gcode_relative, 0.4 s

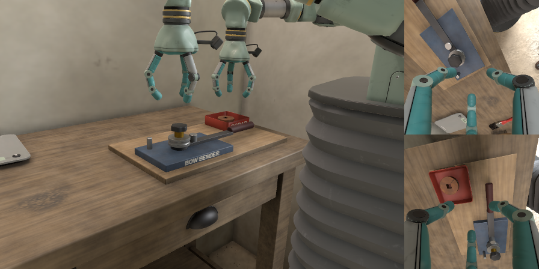R 555 -176 147, 1 1 -100, -68 74 0, 74, tips 0 -45 146, 39 23 147, -39 23 147. L 503 117 185, 0 1 -100, -99 17 0, 64, tips 0 40 146, 35 -20 146, -35 -20 146. Base. Camera -10 635 331, 61 -73 -32, -76 -65 3

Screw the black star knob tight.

T1 G91 G1 X-0.3 Y0.7 Z0.2 A0.0 B0.0 C0.0 S73.3
T2 G91 G1 X-20.3 Y30.3 Z13.1
